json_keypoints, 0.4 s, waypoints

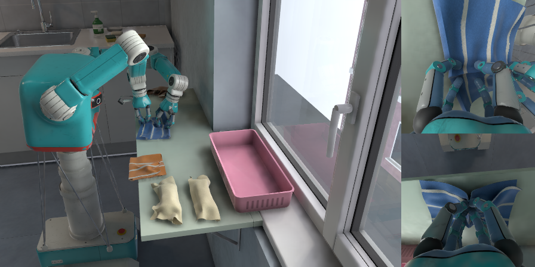R 337 26 44, 9 -2 -100, 74 67 5, 0, tips 0 -6 124, 10 0 124, 0 6 125, -5 0 123. L 415 28 19, -37 1 -93, -69 -67 27, 35, tips 0 24 123, 25 0 122, 0 -24 122, -27 0 123. Base. Camera 376 -1494 768, 12 88 -47, 99 -14 -1
{"right": {"points": [326.5, 28.0, 163.2, 329.6, 19.3, 43.2, 344.4, 32.7, 44.2], "thumb": [0.0, -6.4, 124.2], "index": [10.3, 0.0, 124.2], "middle": [0.0, 6.0, 125.1], "ring": [-5.5, 0.0, 122.8]}, "left": {"points": [460.3, 26.5, 130.2, 396.6, 9.9, 26.2, 434.3, 46.6, 11.6], "thumb": [0.0, 24.3, 123.0], "index": [24.7, 0.0, 122.5], "middle": [0.0, -23.7, 122.3], "ring": [-26.6, 0.0, 122.9]}, "base": [0.0, 0.0, 0.000]}

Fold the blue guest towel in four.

{"right": {"points": [326.7, 28.1, 163.2, 329.7, 19.3, 43.1, 344.5, 32.7, 44.2], "thumb": [0.0, 18.5, 106.6], "index": [-22.9, 0.0, 97.9], "middle": [0.0, -26.8, 96.1], "ring": [26.0, 0.0, 97.6]}, "left": {"points": [462.1, 26.3, 127.4, 403.3, 14.0, 21.4, 432.9, 42.7, 10.2], "thumb": [0.0, 16.3, 123.0], "index": [19.4, 0.0, 123.5], "middle": [0.0, -19.4, 123.2], "ring": [-20.3, 0.0, 122.9]}, "base": [-0.2, 0.0, 0.000]}
